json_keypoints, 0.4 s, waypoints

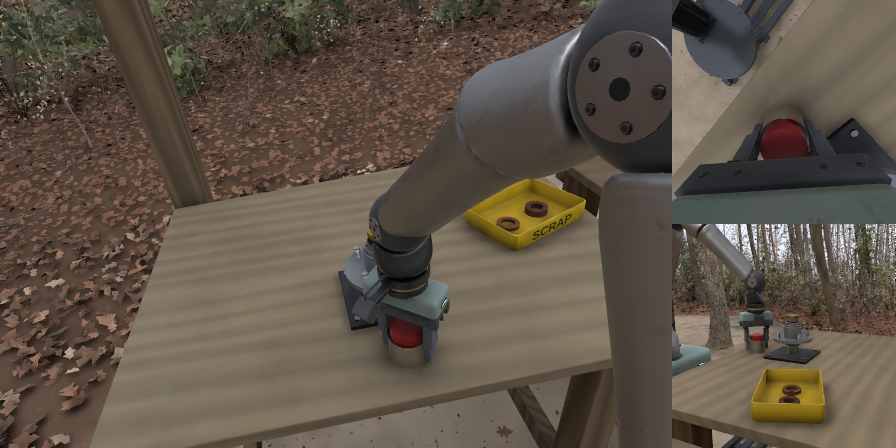R 428 91 23, 0 0 -100, 66 75 0, 57. Base. Camera -8 187 539, 84 -3 -54, -12 -98 -13
{"arm": {"points": [427.5, 90.9, 143.4, 402.5, 61.5, 23.4, 453.4, 119.9, 23.5]}, "base": [0.0, 0.0, 0.000]}

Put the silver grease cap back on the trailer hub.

{"arm": {"points": [431.2, 91.0, 192.4, 418.0, 71.8, 72.4, 445.5, 109.7, 72.5]}, "base": [0.0, 0.5, 0.000]}
